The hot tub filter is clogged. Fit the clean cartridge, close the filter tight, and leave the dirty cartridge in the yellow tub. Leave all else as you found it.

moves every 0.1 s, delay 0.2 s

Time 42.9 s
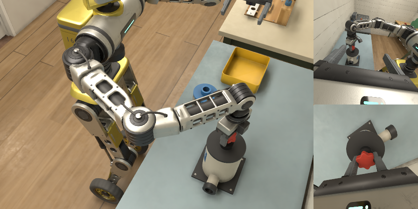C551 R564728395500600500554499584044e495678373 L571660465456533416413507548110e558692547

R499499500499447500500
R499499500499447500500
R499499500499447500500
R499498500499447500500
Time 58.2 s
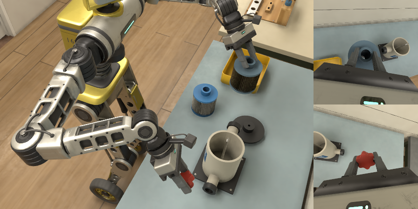C551 R527704344551580468489469405044e429676357 L590705463547574451428500430039e556696554

L518516550501493500500
L518517550500493500500
L518517550500492500500
L518518550500492500500
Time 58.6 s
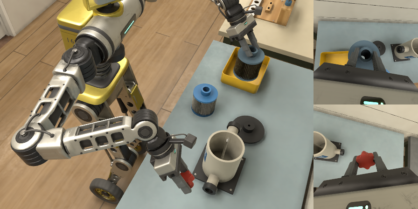C551 R527704344551580468489469405044e429676357 L598713486552574457437500423039e546697573

L517521549501492500500
L516522547501492500500
L514523539500493500500
L511522530500494500500
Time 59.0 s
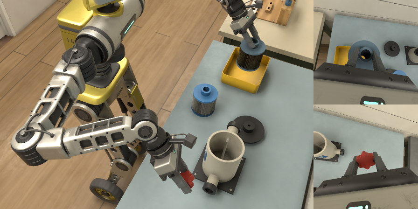C551 R527704344551580468489469405044e429676357 L606722507557574464446500416039e536694586

L505514516
L501504505
hold
hold
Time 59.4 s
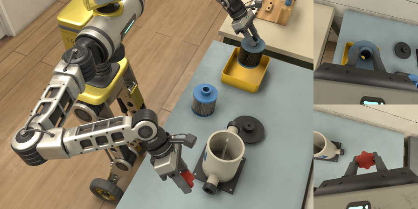C551 R527704344551580468489469405044e429676357 L608728516558574467451500413039e532693590

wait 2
L500513500
L500527500
L500534500
L500534500
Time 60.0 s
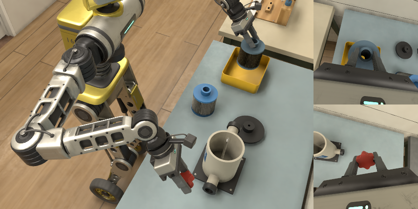C551 R527704344551580468489469405044e429676357 L609734515559574467451500413039e531694590

L499528500
L499519500
L499513500
L499510500
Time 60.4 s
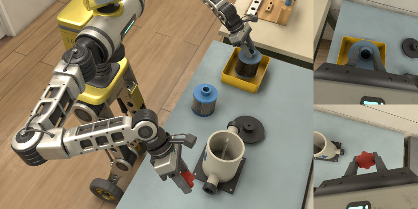C551 R527704344551580468489469405044e429676357 L609747515559574467451500413039e531698589

L500505500
L500502500500500500519
hold
hold
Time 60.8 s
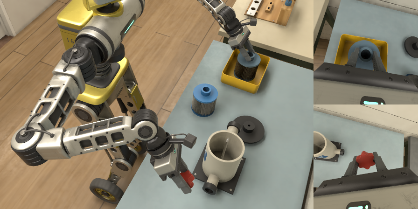C551 R527704344551580468489469405044e429676357 L608749515559574467451500413050e531699589

hold
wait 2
L500485499500501500500
L497469497500503500503
L488464490500508500500
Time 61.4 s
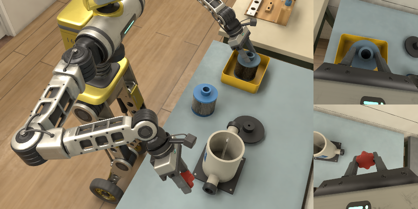C551 R527704344551580468489469405044e429676357 L608747515558574467450500413058e531699589

L477468480500512500503
L469475473500514500500
L464482469500515501503
L462488467500515501500
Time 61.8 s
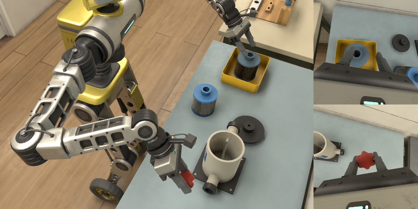C551 R527704344551580468489469405044e429676357 L599733507552574458437500422064e531694590

L461493466500514500500e507501494
L460497466501514500500e509505491
L460498466501515501505
L460501466500515501500
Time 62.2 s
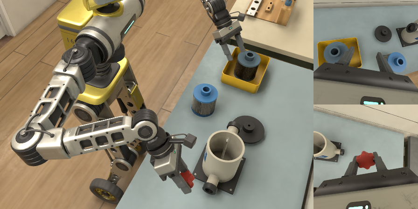C551 R527704344551580468489469405044e429676357 L582730492542575448422501438067e534695588

L460503466500514501503
L460505467500514501500
L462507469500514500500
L469510475500512500500
